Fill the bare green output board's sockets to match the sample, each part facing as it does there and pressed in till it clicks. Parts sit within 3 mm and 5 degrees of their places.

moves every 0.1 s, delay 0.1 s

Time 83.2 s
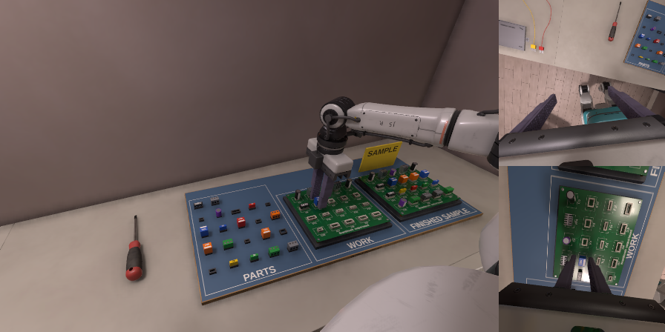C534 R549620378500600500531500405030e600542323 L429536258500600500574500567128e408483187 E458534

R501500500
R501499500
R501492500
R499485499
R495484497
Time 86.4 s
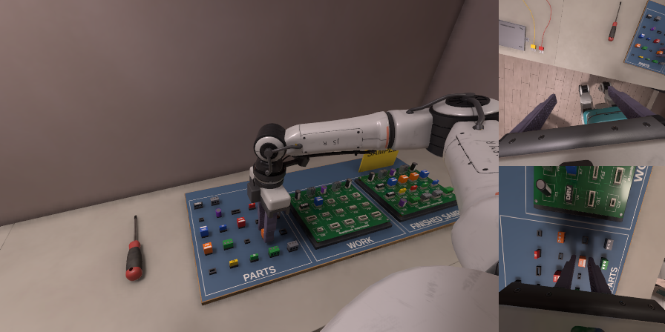C534 R511626354500600500531500405028e582542335 L429536258500600500574500567128e408483187 E458534

hold
hold
R500497500
R500491500
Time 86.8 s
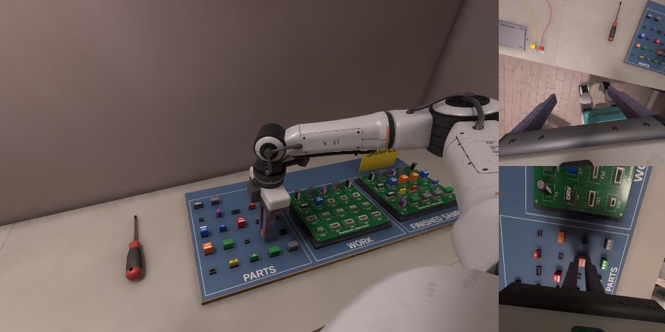C534 R511626354500600500531500405015e582541335 L429536258500600500574500567128e408483187 E458534

R503482501
R507473503
R515473508
R525480514
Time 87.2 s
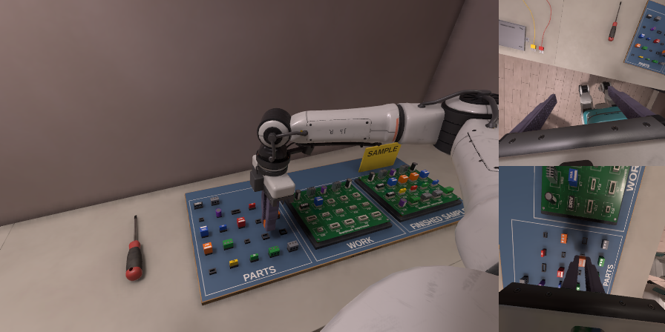C534 R514616356500600500531500405015e586540333 L429536258500600500574500567128e408483187 E458534

R533486519
R539487522
R543489524
R543492524
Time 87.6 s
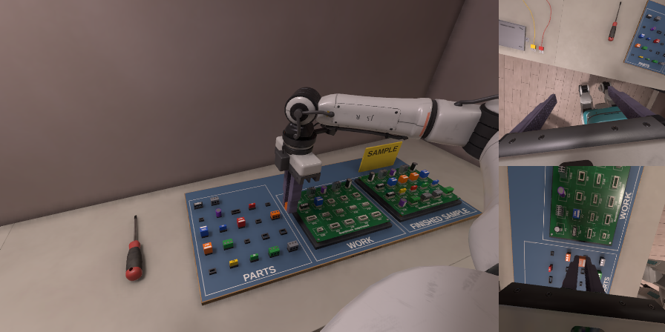C534 R531610365499600500531500405015e596541326 L429536258500600500574500567128e408483187 E458534

R543496524
R543500524
R541503523
R538505521
